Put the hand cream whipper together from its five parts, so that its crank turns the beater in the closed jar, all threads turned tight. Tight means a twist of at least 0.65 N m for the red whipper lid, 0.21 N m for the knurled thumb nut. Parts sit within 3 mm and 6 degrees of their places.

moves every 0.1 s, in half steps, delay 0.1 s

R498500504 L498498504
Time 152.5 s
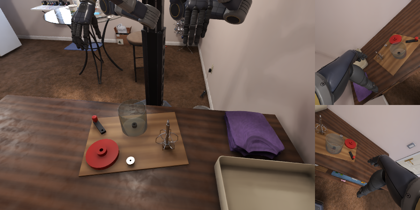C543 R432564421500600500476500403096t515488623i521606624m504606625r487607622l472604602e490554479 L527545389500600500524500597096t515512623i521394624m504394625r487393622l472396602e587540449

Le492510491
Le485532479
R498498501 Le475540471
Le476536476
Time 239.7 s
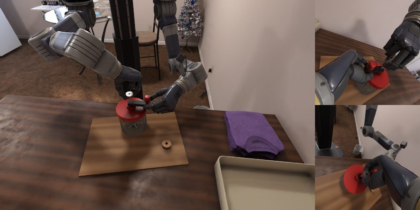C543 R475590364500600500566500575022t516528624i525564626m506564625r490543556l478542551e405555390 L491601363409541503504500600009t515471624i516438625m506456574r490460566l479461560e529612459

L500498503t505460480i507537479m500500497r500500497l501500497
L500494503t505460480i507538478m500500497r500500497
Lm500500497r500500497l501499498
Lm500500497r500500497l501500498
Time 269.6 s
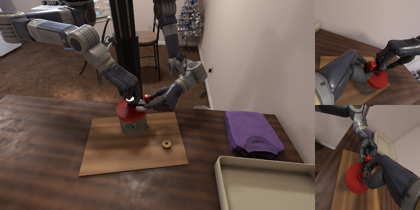C543 R475595364500600500590500456022t515530624i524565625m506567625r491541557l479541552e377537399 L491600363409541503503500600007t516468624i515438625m506455563r490457556l478458551e529612459

R500498503500574500500m500493497r499501499e522486492
R498500501500578500500t501511497r500502499e536522480
R500500500500588500500i498494499m500494498
R500498500500598500500t501515496i498493498m500492497
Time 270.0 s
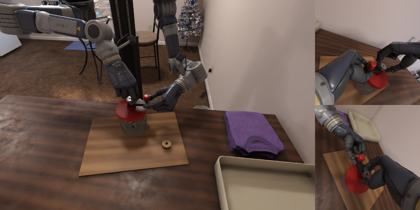C543 R475595364500600500557500418023t515529624i525565625m506567625r490542556l478541551e382537397 L491600363409541503504500600007t516468624i515438625m506455563r490457556l478458551e529612459

R500498500498602501500t501516496
R500500500498604501500e603486482
R498500501500604500500e606484491
R498498501501602502500m499493498e601494498
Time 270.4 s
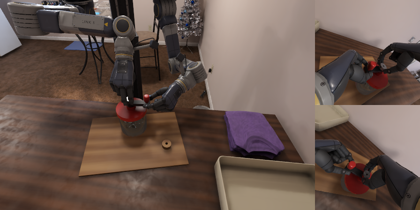C543 R476595364501600500474500403023t515528624i524565625m506566625r490543556l478541551e407533392 L491600363409541503504500600007t516468624i515438625m506455563r490457556l478458551e529612459

R497500503500602503500e597490506
R496500501500596503500t501515496e590474515
R496498501500578500500t501517495e571472518
R497498503500552500500t501519494i499493498m500492497e546486513
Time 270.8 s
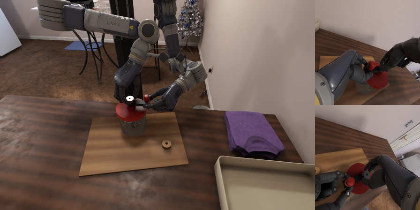C543 R475595364500600500420500440023t515528624i524564625m506566625r490543556l478541551e422530394 L491600363409541503504500600007t516468624i515438625m506455563r490457556l478458551e529612459

R497498503500524500500t501521494i499492498
R496498501500506500500t501520494
hold
Rt502518494i499493498 L501498502
